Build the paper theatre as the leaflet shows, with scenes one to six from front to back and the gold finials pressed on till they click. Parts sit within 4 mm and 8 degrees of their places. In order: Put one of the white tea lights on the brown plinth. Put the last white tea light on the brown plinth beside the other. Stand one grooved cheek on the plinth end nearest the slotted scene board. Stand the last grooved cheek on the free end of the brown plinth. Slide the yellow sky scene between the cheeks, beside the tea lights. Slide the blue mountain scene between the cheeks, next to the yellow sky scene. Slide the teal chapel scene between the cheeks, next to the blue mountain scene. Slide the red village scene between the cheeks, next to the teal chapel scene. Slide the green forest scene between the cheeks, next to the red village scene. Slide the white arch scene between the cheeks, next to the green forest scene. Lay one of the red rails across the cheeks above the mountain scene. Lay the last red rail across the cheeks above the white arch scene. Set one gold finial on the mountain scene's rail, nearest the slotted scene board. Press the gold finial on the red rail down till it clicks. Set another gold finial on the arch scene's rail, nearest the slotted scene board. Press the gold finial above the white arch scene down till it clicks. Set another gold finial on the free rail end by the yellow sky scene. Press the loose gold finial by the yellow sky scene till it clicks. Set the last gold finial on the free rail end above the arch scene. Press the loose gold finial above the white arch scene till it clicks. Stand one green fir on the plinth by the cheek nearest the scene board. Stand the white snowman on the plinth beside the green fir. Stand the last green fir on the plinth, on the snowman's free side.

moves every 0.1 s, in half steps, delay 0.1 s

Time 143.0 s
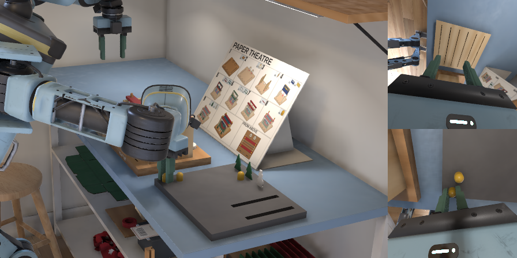C521 R488684624500600500572500430017e480622548 L439638744498600501590501543054e370590777

R500462502
R499434506
R495412511e507456509
R491400523e511452523
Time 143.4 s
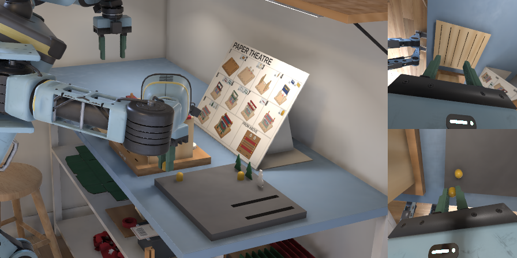C521 R487673625500600501572500430017e481619548 L439638744498600501590501543054e370590777

R486400536e514454537
R480408551e519454554
R475418563
R471428576
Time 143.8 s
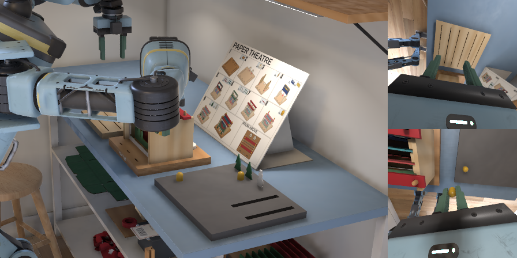C521 R484653634500600500572500430017e484608555 L439638744498600501590501543054e370590777

R468440584
R462454591
R461464595e502470598
R461474597e496472599
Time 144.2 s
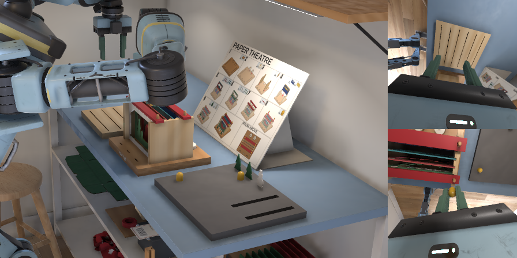C521 R476640653500600500572500431017e487601575 L439638744498600501590501543054e370590777

R459480599e488480600
R459486599e482488601
R459492599e475490598
R459500599e469492594
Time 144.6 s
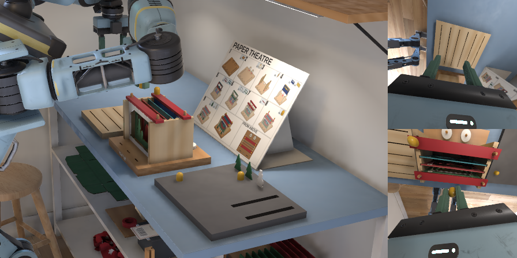C521 R467636674500600500572500430017e484596598 L439638744498600501590501543054e370590777

R461512597e464498591
R469532576
R480548549
R490544521
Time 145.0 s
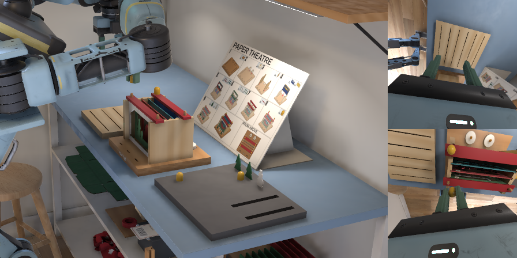C521 R460641693500600499572500430017e477596618 L439638744498600501590501543054e370589777

R499524506
R500512500
hold
hold
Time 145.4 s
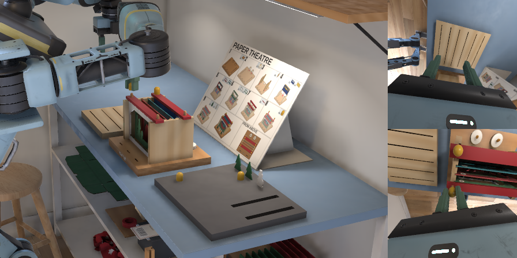C521 R459646695500600500572500430017e476599620 L439638744498600501590501543054e370590777

hold
R500506500
R500514500
R500518498
R500518498
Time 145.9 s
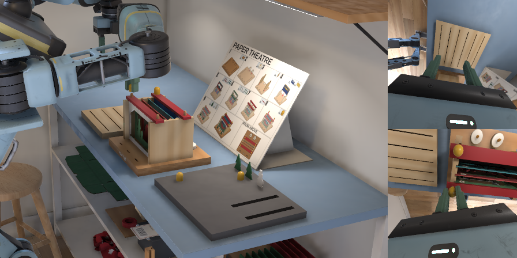C521 R459647695500600500572500430017e477600620 L439638744498600501590501543054e370590777

R500516500
R500512500
R500506500
hold
